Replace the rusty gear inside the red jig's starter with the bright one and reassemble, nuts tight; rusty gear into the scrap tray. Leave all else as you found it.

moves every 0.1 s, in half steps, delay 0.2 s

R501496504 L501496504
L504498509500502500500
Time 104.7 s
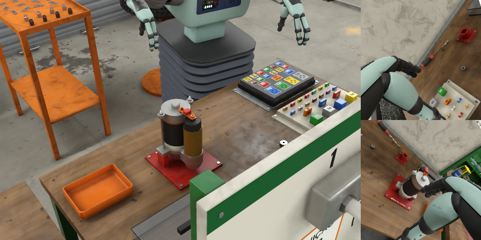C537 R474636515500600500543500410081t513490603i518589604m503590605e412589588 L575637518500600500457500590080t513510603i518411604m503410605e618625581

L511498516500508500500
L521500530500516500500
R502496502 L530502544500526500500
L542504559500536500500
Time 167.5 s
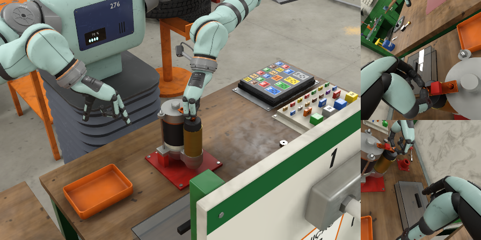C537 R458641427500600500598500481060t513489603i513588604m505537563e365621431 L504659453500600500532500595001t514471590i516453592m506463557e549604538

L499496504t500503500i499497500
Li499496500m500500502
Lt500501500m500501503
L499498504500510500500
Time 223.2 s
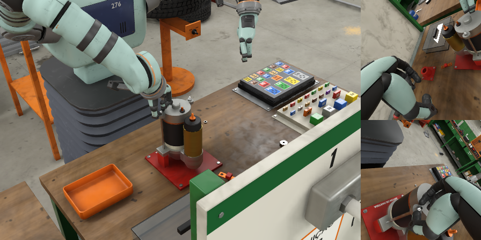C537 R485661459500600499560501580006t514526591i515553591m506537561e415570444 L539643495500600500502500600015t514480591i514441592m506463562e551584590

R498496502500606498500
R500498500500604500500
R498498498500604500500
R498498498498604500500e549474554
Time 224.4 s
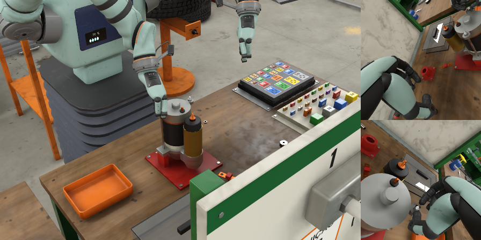C537 R484661459500600500512500401006t514526591i515553591m506537563e438558475 L539642495500600500502500600015t514480591i514441592m506463562e551583590

R498498500502542500500
R496498497500512500500
Ri500495500
Rt501498500i501495500
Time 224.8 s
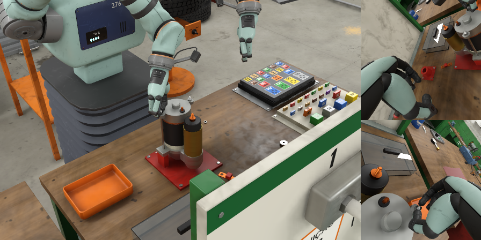C537 R484661459500600500464500407001t514529590i515549592m506537563e443561480 L540643496500600500502500600015t514480591i514441592m506463562e551583590

hold
Rt500501499i500498499m500500499
R500500502502476498500t501505498i501496497m500500498
R500498502500434498500t501508496i501494495m500500497e469488468
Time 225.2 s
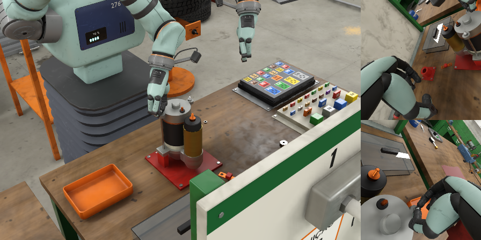C537 R484661459500600499464499407001t515527591i516546592m506537563e443561480 L539642495500600500502500600015t514480591i514441592m506463562e551583590

R500498500500404500500
R500498500500396500500t501509496i502492495m500500497
R498498502500394500500i502492496
R498498502500394500500i501492496m500500497
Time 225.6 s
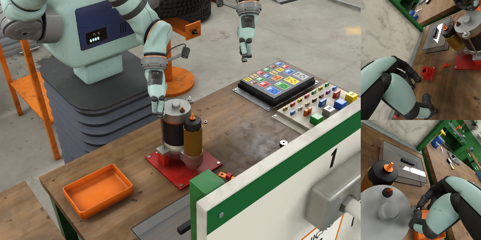C537 R484661459500600500515500401001t515528590i516547591m506537560e434558470 L539642496500600500502500600015t514480591i514441592m506463562e551584590

R500498502502394500500
R500498502500394500500
R498498502500396498500m500500497e434526441
R496498501500396498500
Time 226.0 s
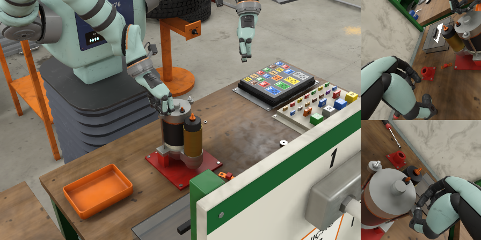C537 R485661459500600500582501442001t514528591i515547592m506537557e417563451 L539642495500600500502500600015t514480591i514441592m506463562e551584590

R498498502500394500500
R498498502500394500500m500501498
R500498502500394498500e543502518
R500498502500394498500e532530490
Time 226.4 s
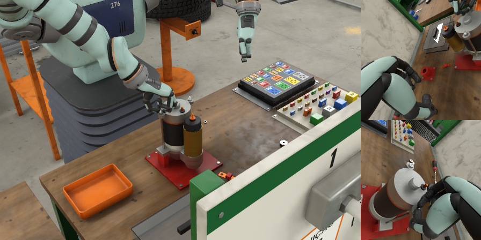C537 R485661459500600500598500518001t515528591i515547592m506537554e416561452 L539642495500600500502500600015t514480591i514441592m506463562e551583590

R498498502498396500500e521552465
R498498502498396502500e517568454
R498498498498420502500t501505498i501496498e517562463
R498498498500462500500t499500500i500499500
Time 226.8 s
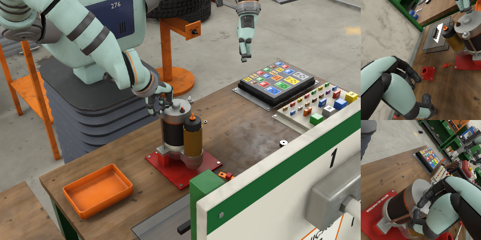C537 R485660460501600500555499583002t515528591i516546592m506538553e420571446 L539642495500600500502500600015t514480591i514441592m506463562e551584590

Rt500498500i500501500
Rt500497500
Rt500497500i500503500
Rt500496500i500503500
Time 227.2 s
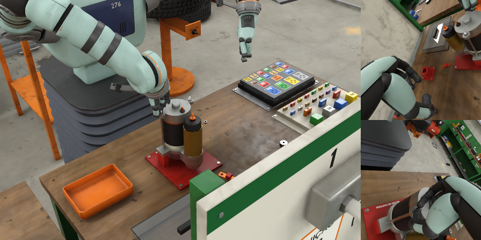C537 R484660460500600500531500595002t515527591i515547592m506538553e421575444 L539642496500600500502500600015t514480591i514441592m506463562e551584590

Rt499498500i499504500
R498498502t499500500i499504500m500499502
R498498502500524500500t500502500m500499506
R496498499500566500500m500498506
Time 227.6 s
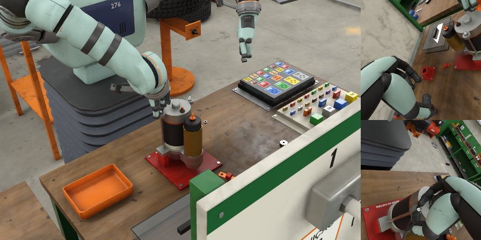C537 R485661459500600500531500595007t515524591i515550592m506538553e421575444 L539642495500600500502500600015t514480591i514441592m506463562e551584590

R494496497500594500500m500499506
R494496499500602500500m500500504
R496496501500604500500
R498496500498606500500m500501502
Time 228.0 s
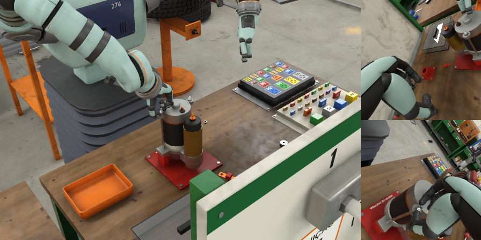C537 R484661459500600501574500567006t515526591i515553592m506536560e414567446 L539642495500600500502500600015t514480591i514441592m506463562e551584590

R500498500498604500500
R500498500498604500500
R500498500498604500500
R500496500498604498500e551488544
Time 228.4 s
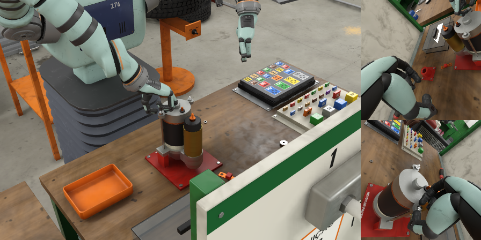C537 R484661459500600501600500494006t515526591i515553592m506537562e417559455 L539642496500600500502500600015t514480591i514441592m506463562e551584590

R498496502498606498500e547508523
R496498501500606500500e550518516
R498500502500604502500e562512538
R499498504500602502500i500500499
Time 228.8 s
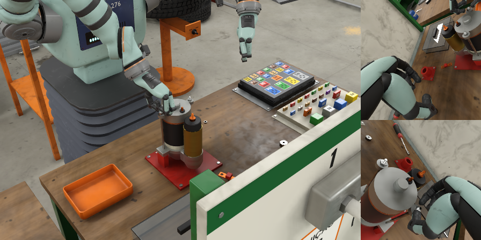C537 R484661459501600500565500424006t515526591i515553592m506537562e427558462 L539642496500600500502500600015t514480591i514441592m506463562e551584590

R501498506500602500500
R503496505500604500500
R503498505500582500500t500504500i501495500
R500498502500542500500
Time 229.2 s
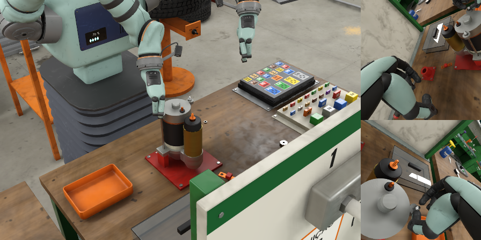C537 R484661459500600500492500400006t515526591i515553591m506537562e440560476 L539642496500600500502500600015t514480591i514441592m506463562e551584590

R496498497
R494498497500502498500t500503500i500495500
Rt500498499i500495500
hold
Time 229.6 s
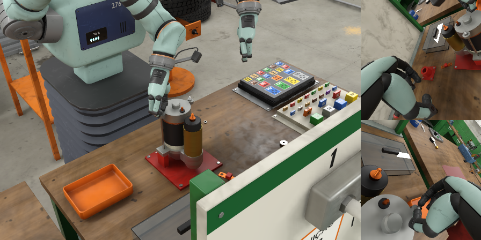C537 R484661459500600500464500407001t515529591i516548592m506537562e443561479 L539642495500600500502500600015t514480591i514441592m506463562e551583590

Rt500502498i501498499
R500500502500476500500t500505498i501497498m500500498
R500498502500432500500m500500497e472490466
R500498502500404500500i500497498
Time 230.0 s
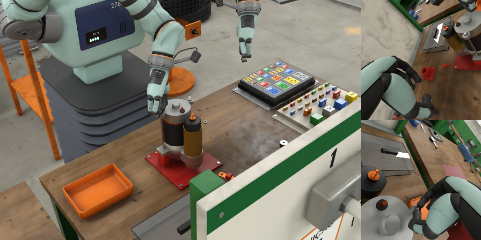C537 R484661459500600500466500406001t515527590i516546592m506537562e442561478 L539642495500600500502500600015t514480591i514441592m506463562e551583590

R498498500502396500500t501505498i501496498m500500497
R498498502502392500500i501495497m500500497
R498498502500392500500t501507497i501493497
R500500502500394498500t501508497i501493496m500500497
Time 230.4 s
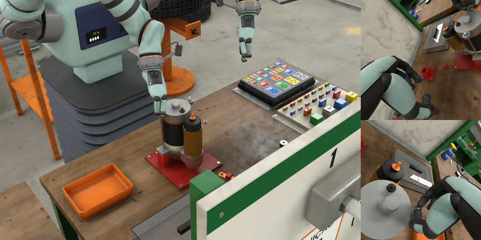C537 R484660459500600500534500406001t515528591i516547592m506537559e430559464 L539642496500600500502500600015t514480591i514441592m506463562e551583590

R500500502500394498500t501508496i501492495
R498500502500392500500m500500498
R498500502500392500500i501492496m500500498e463504483
R498500502500394498500
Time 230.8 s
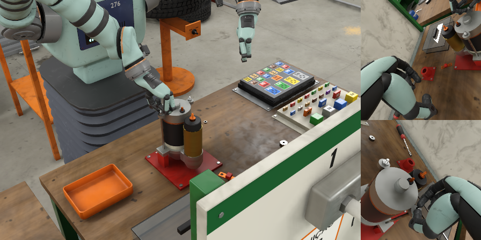C537 R485661459500600500591500459001t515529591i516547592m506537555e413565447 L539642495500600500502500600015t514480591i514441592m506463562e551583590

R500498502500394498500
R500498502500392498500m500501499e554494529
R497498504500392500500e534528490
R496498501500394500500e519552463
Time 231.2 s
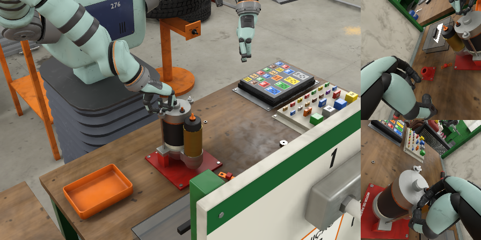C537 R485660459501600500593499537001t515528591i516546592m506537554e419561453 L539642496500600500502500600015t514480591i514441592m506463562e551584590

R496498501500394500500e515568452
R496500499498418500500t500505498i500497498e514562460
R496500497498460500500t499500500i500499500
Rt499498500i500501500
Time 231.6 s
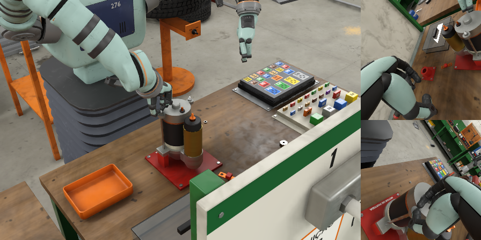C537 R485660460500600501540499592002t515528591i516546592m506538553e422573445 L539642495500600500502500600015t514480591i514441592m506463562e551584590

Rt500497500i500501500
Rt500496500i500503500
Rt500496500i500503500
Rt500498500i500504500
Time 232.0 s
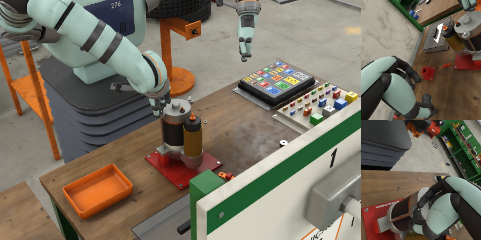C537 R485661460500600500531500595004t515526591i516547592m506538553e422574445 L539642496500600500502500600015t514480591i514441592m506463562e551584590

Rt500501500
R496496501500524500500i499503500m500499502e480500490
R496496499500566500500m500499505
R496496499500594500500t500501500
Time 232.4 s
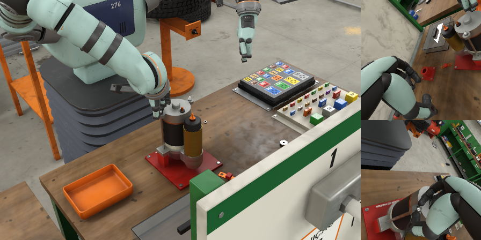C537 R485661459500600500533500594008t515524591i516551592m506538553e420574444 L539642495500600500502500600015t514480591i514441592m506463562e551584590

R496496499500604500500m499500505
R496496501500604500500t500501500m499500505
R498496500500604500500
R500498500500606500500m500500502
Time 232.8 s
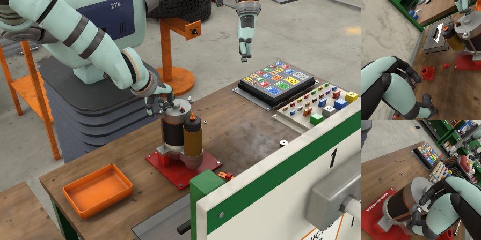C537 R484661459500600501591500542007t515525591i515552592m505537560e413565448 L539642495500600500502500600015t514480591i514441592m506463562e551584590

R500498500498606500500m500500501
R498498500498604500500
R498496500498604500500m500500501e552486549
R500496500498604500500e549504530
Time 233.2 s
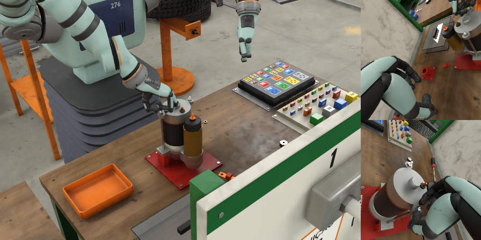C537 R484661459500600501596500473006t515526591i515553592m505536561e419557458 L539642495500600500502500600015t514480591i514441592m506463562e551584590

R498498502498604500500e554512527
R498500502500604502500
R499498504500604502500
R501496506498604500500
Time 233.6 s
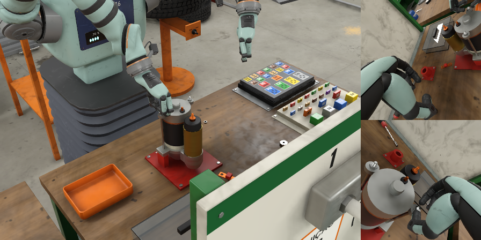C537 R484661459500600500549500413006t515526591i515553592m505536562e431557467 L539642496500600500502500600015t514480591i514441592m506463562e551583590

R501496504500604500500e557522554
R502498502500580500500t500505500i501495500
R500500500500540500500
R498500498500512498500i501495500
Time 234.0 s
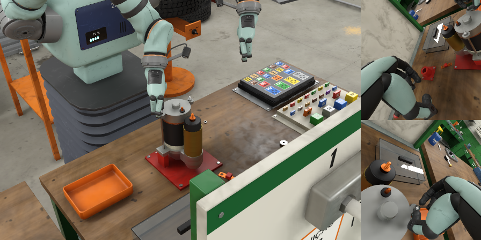C537 R484660459500600500474500403006t515526591i515553592m505536562e443560480 L540642496500600500502500600015t514480591i514441592m506463562e551583590

R496498499500502498500t500503500i501494500
Rt500498499
Rt500500498i500499499
Rt500504497i500497497m500500499
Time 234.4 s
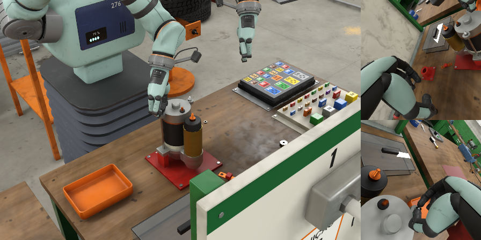C537 R484660459500600500464500407001t515529592i516547593m505536562e443560481 L539642496500600500502500600015t514480591i514441592m506463562e551583590

R500498502500476500500m500500498
R500498500500434500500t500506498i500496498m500500497
R500498500500404500500i501495498e454484451
R498498502500394500500t501507497m500500497
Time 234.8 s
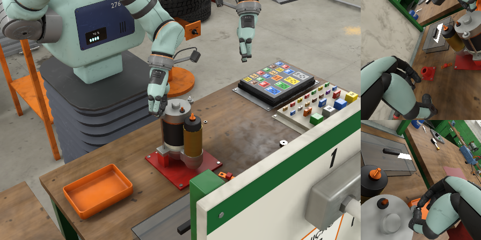C537 R484661459500600500477500403001t515528591i516547591m505537561e441559478 L539642496500600500502500600015t514480591i514441592m506463562e551583590

R498498502502394500500i501493497
R498498502502394500500e415528380
R498498502502394498500t501508496i501492496m500500497
R498498502500394498500
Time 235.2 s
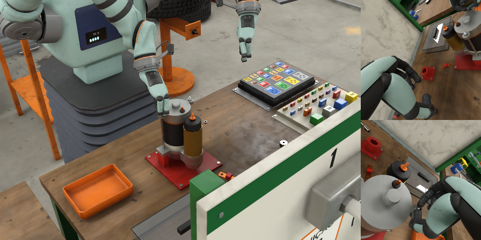C537 R485660459499600500553501415001t515529591i515547592m505537558e426560460 L539642495500600500502500600015t514480591i514441592m506463562e551583590

R498500502500394498500
R498500502500394500500i502492495m500500498e465504483
R500500502500394498500
R500498502500394498500e545474543
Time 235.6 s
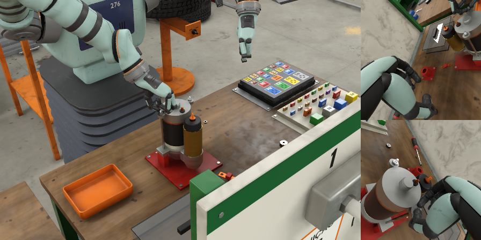C537 R485660459500600501598501478001t515529591i515547592m505537555e412564447 L539642495500600500502500600015t514480591i514441592m506463562e551583590

R500496502500394498500m500501498
R498498502500394500500e538526495
R498498502500394500500e521552463
R498498502498394500500e517568452
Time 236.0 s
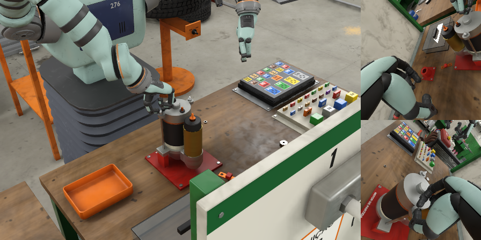C537 R485660460501600501584499555001t514528591i517545592m505537553e419563452 L539642496500600500502500600015t514480591i514441592m506463562e551584590

R498500498498418500500t501505498i500497498e513560462
R498500498500462500500t499500500i500500501
Rt499498500i500501500
R498498500500500500500t499497500i500501500
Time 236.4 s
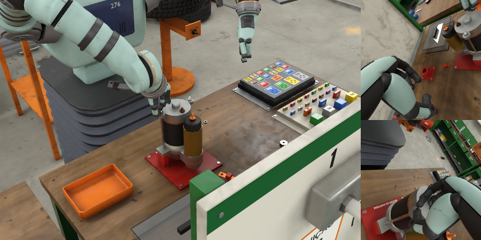C537 R485660460500600500531499595001t515528591i517546592m505538553e422574445 L539642496500600500502500600015t514480591i514441592m506463562e551584590

Rt500497500i500503500
R498498500t500497500i499506500m500499503
Rt501500500m500500505
Rt500501500i498504500m500500506
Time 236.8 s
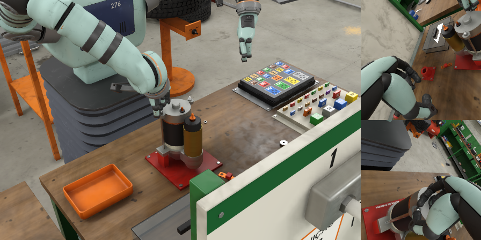C537 R485660460500600500531500595005t514525591i517548592m505538553e422574445 L539642495500600500502500600015t514480591i514441592m506463562e551584590

R496498499500524500500m500500505e482504488
R496498497500566500500m500500505
R496496499500594500500m500499504
R494494501500604500500
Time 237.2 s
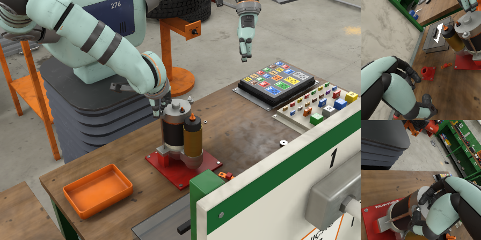C537 R485661459500600500544500590007t514526591i515553592m505537559e418572443 L540643496500600500502500600015t514480591i514441592m506463562e551584590

R496496501500604500500m500500501
R500496500498604500500
R500498500498604500500
R498498500498604500500
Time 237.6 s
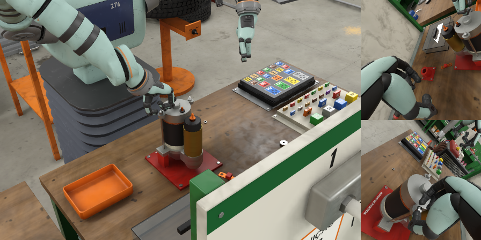C537 R484660459500600501594500533006t514526591i515553592m505536562e414562450 L539642496500600500502500600015t514480591i514441592m506463562e551584590

R498498500498604500500
R498496500498606500500e553484553
R500496500498604500500e549504532
R498498502500604500500e554512529
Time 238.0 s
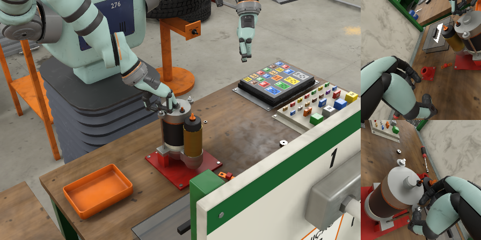C537 R484660459500600501590500456006t514526591i515553592m505537562e422556461 L539642496500600500502500600015t514480591i514441592m506463562e551584590

R498500502500604500500
R499498504500604502500e571504577
R501496504500604502500
R501498504500604500500
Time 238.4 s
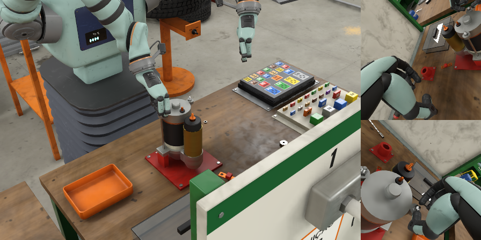C537 R484661458500600501531500405006t514526591i515553592m505537562e435557472 L539642495500600500502500600015t514480591i514441592m506463562e551584590

R501498504500582500500t500505500i500495500
R500498502500540500500
R498498498500512500500i501495500
R496498499t501503500i501495500
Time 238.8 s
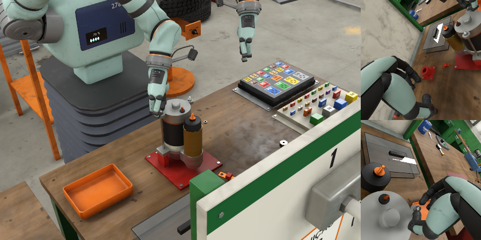C537 R484660459500600500466500406004t514528591i515551592m505537562e443560481 L540642496500600500502500600015t514480591i514441592m506463562e551584590

Rt501498500i501495500
Rt500499499i500499499
Rt500502497i500497497m500500499
R500500502500476500500t500504498i500497497m500500498
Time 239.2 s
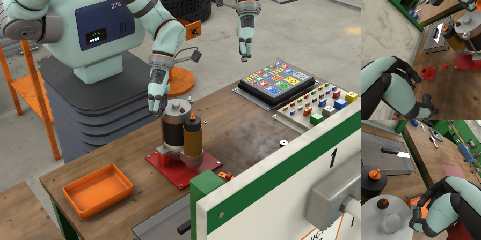C537 R484660459500600500464500407001t515529591i516547593m505537562e443560481 L539642496500600500502500600015t514480591i514441592m506463562e551584590

R500498500500434498500i501495498m500500497
R498496500500404498500t501505498e454482451
R498498500500396500500t501506498i501494498m500500497
R498498502502394500500t501507497i501494497e428510395
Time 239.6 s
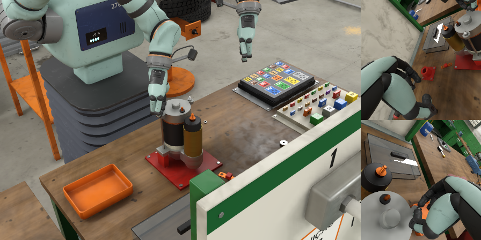C537 R484660459500600500496500400001t514528591i516547592m505537560e438558476 L539642496500600500502500600015t514480591i514441592m506463562e551584590

R498498502502394500500i501493496m500500497
R498500500500394498500
R498500502500394498500t501508496i502492495m500500497
R498500502500394498500
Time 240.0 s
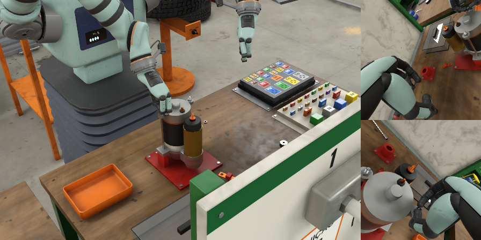C537 R485660459499600500568501427001t515529591i515547592m505537557e421561455 L539642495500600500502500600015t514480591i514441592m506463562e551583590

R498500500500394498500
R500498500500394498500t501508496m500501498
R502498502500394498500e545474543
R502498502498394498500
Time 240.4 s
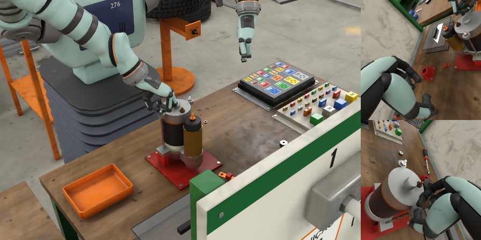C537 R485660459500600501600500498000t515529590i518547592m505537554e413562449 L539642495500600500502500600015t514480591i514441592m506463562e551583590

R500498502498394500500e534526492
R498498502500394502500e520554461
R498498502500394502500e518572450
R498498498498420500500t501508496i499498499e513560462
